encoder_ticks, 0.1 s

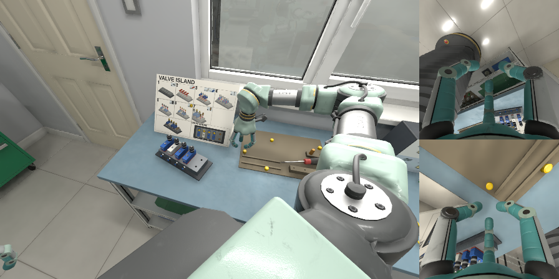R joints 75 79 -88 106 -125 93 45, 395 -467 857, 0 0 -100, -71 70 0, 30, tips 0 -23 147, 20 12 147, -20 12 147. L joints 87 62 -83 126 -128 117 56, 391 290 960, 0 1 -100, 86 51 0, 41, tips 0 28 146, 25 -14 147, -25 -15 147. Torso joints 358. Base. Head -38 46. Camera 88 -50 1394, 55 -43 -72, -61 -79 0
2897,2942,1044,3257,629,3106,2564,30,0,-23,147,20,12,147,-20,12,147,3035,2750,1108,3477,596,3374,2680,41,0,28,146,25,-14,147,-25,-15,147,358,0,0,2048,1619,2568

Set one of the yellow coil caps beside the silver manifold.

2853,2958,1035,3211,652,3031,2524,30,0,-23,147,20,12,147,-20,11,147,3035,2750,1108,3476,596,3374,2679,42,0,28,146,25,-14,147,-26,-15,147,358,0,0,2048,1619,2568
